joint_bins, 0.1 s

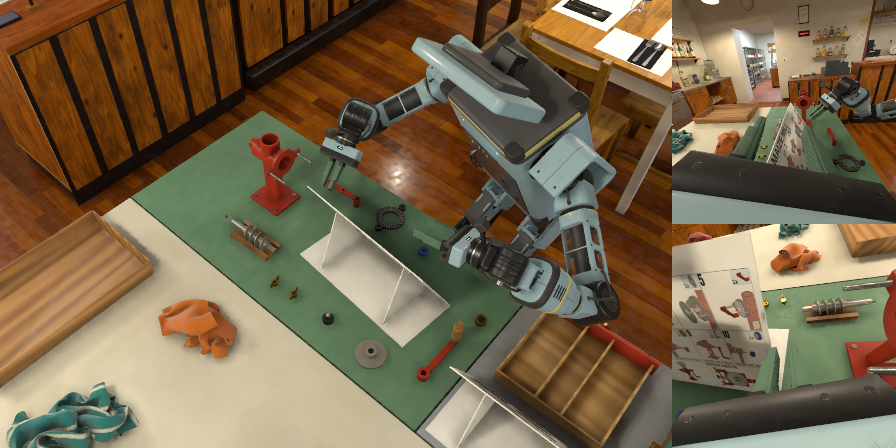R joints 71 27 -27 119 -138 88 17, 578 -137 176, 66 40 -64, 51 -86 0, 14. L joints 72 61 -13 108 123 -54 128, 526 261 368, 44 -89 -8, -86 -40 -32, 50. Torso joints 392. Base. Camera 1143 1004 1501, -30 -57 -76, -89 46 0

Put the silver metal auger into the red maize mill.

129 127 127 126 127 127 128 33 128 128 128 128 128 128 128 117 128 128 128 128
